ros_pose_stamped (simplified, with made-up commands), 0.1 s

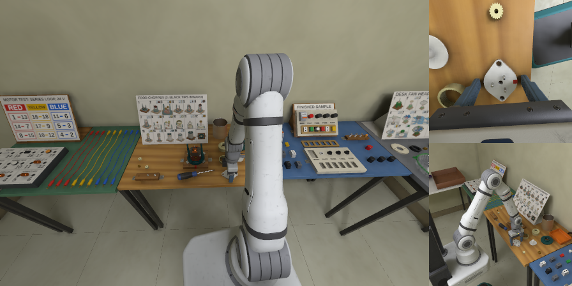R 441 -46 13, 0 0 -100, -98 18 0, 78. Base. Camera 3 133 710, 69 -15 -71, -21 -98 0
pose: {position: {x: 0.4413, y: -0.0455, z: 0.0131}, orientation: {x: -0.642, y: 0.767, z: -0.001, w: 0.002}}
gripper: {position: 0.0778}
base: {forward: 0.0000, left: 0.0000, turn_left: 0.000}

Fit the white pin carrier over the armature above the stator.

pose: {position: {x: 0.4417, y: -0.0455, z: 0.0139}, orientation: {x: -0.642, y: 0.767, z: -0.001, w: 0.002}}
gripper: {position: 0.0378}
